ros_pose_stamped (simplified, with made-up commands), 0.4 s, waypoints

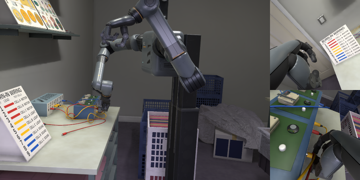R 363 -276 850, 32 2 -95, -38 -91 -15, 0, tips 17 36 107, 25 58 108, 6 44 72, -13 41 63. L 391 439 1298, 20 -2 -98, -97 11 -20, 10, tips 18 -28 107, 26 -65 109, 6 -44 75, -13 -40 67. Base. Camera 549 1567 1307, -22 -96 -16, -98 22 4
right_pose: {position: {x: 0.3627, y: -0.2763, z: 0.8504}, orientation: {x: -0.965, y: 0.206, z: -0.155, w: 0.044}}
right_gripper: {position: 0.0000}
right_thumb: {thumb_x: 0.0165, thumb_y: 0.0358, thumb_z: 0.1067}
right_index: {index_x: 0.0250, index_y: 0.0580, index_z: 0.1081}
right_middle: {middle_x: 0.0056, middle_y: 0.0439, middle_z: 0.0717}
right_ring: {ring_x: -0.0132, ring_y: 0.0405, ring_z: 0.0635}
left_pose: {position: {x: 0.3914, y: 0.4388, z: 1.2978}, orientation: {x: -0.662, y: 0.742, z: -0.075, w: 0.067}}
left_gripper: {position: 0.0101}
left_thumb: {thumb_x: 0.0176, thumb_y: -0.0277, thumb_z: 0.1074}
left_index: {index_x: 0.0256, index_y: -0.0648, index_z: 0.1087}
left_middle: {middle_x: 0.0056, middle_y: -0.0439, middle_z: 0.0746}
left_ring: {ring_x: -0.0131, ring_y: -0.0397, ring_z: 0.0669}
base: {forward: 0.0000, left: 0.0000, turn_left: 0.000}

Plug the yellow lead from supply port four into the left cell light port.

right_pose: {position: {x: 0.3640, y: -0.2737, z: 0.8503}, orientation: {x: -0.966, y: 0.204, z: -0.155, w: 0.045}}
right_thumb: {thumb_x: 0.0205, thumb_y: 0.0538, thumb_z: 0.0967}
right_index: {index_x: 0.0229, index_y: 0.0384, index_z: 0.0957}
right_middle: {middle_x: 0.0056, middle_y: 0.0440, middle_z: 0.0666}
right_ring: {ring_x: -0.0132, ring_y: 0.0406, ring_z: 0.0594}
left_pose: {position: {x: 0.3924, y: 0.4403, z: 1.2976}, orientation: {x: -0.660, y: 0.744, z: -0.075, w: 0.066}}
left_gripper: {position: 0.0107}
left_thumb: {thumb_x: 0.0173, thumb_y: -0.0281, thumb_z: 0.1067}
left_index: {index_x: 0.0255, index_y: -0.0653, index_z: 0.1083}
left_middle: {middle_x: 0.0056, middle_y: -0.0439, middle_z: 0.0745}
left_ring: {ring_x: -0.0134, ring_y: -0.0405, ring_z: 0.0664}
